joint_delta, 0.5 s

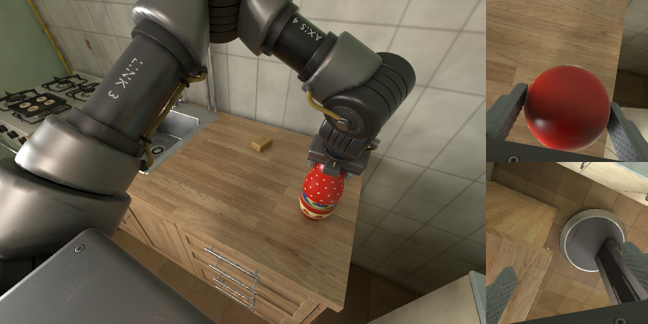R joints 146 39 -109 135 -71 43 -123, 355 -241 302, 0 0 -100, -78 -63 0, 110. L joints 125 1 -117 109 -64 -3 18, 555 43 194, 50 2 -86, 5 -100 0, 81. Torso joints 771. Base. Head 31 43. Camera 121 42 562, 63 38 -68, 51 -86 0

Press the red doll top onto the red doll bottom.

R500500500501500500501500 L469492486502505466509490 B500500500
